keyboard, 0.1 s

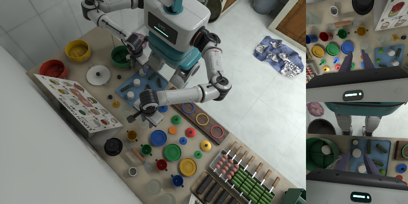R -32 965 665, 13 98 11, 65 0 -76, 55. L 8 867 280, 0 100 0, -73 1 69, 36. Base. Camera 1045, 3 91 41, 100 -4 0

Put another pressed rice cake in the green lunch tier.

R> f9
